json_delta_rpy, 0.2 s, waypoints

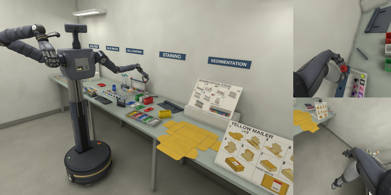R 425 -331 600, 0 0 -100, 100 0 0, 96, tips 15 -12 123, 21 106 124, 4 106 125, -13 107 122, -28 104 102. L 100 851 201, 0 0 -100, -73 -69 0, 22, tips 15 -28 125, 24 -66 125, 5 -64 124, -10 -42 56, -22 -42 51. Base. Camera 1573 -670 777, -64 68 -36, 72 69 2

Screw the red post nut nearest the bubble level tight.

{"right": {"position": {"x": 0.1, "y": -0.1, "z": -0.1}, "thumb": {"thumb_x": 0.0, "thumb_y": 0.1, "thumb_z": 0.0}}, "left": {"position": {"x": 1.0, "y": -0.6, "z": -1.1}, "rotation": {"roll": -0.3, "pitch": -0.1, "yaw": 21.1}, "grip": 0.28, "thumb": {"thumb_x": 1.0, "thumb_y": 1.1, "thumb_z": -0.5}, "index": {"index_x": 0.1, "index_y": -2.9, "index_z": 0.0}, "middle": {"middle_x": 0.2, "middle_y": -3.2, "middle_z": 0.0}, "ring": {"ring_x": -0.1, "ring_y": -0.2, "ring_z": -0.1}, "little": {"little_x": 0.4, "little_y": 0.5, "little_z": 0.2}}}
